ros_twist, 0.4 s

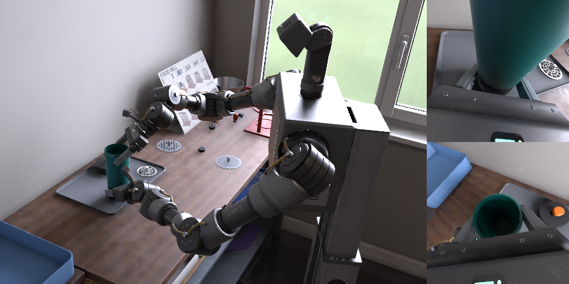R 651 -166 173, 68 28 -67, 37 -93 -1, 88. L 646 -167 32, 63 -65 -42, -72 -69 0, 75. Base. Camera 251 1254 1034, 4 -88 -48, -99 -8 7

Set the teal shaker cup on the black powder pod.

right_twist: {linear: {x: -0.001, y: 0.000, z: -0.004}, angular: {x: 0.00, y: -0.01, z: 0.00}}
right_gripper: {position: 0.104}
left_twist: {linear: {x: 0.000, y: 0.000, z: 0.000}, angular: {x: 0.00, y: 0.00, z: 0.00}}
left_gripper: {position: 0.067}
cmd_vel: {linear: {x: 0.000, y: 0.000}, angular: {z: 0.000}}
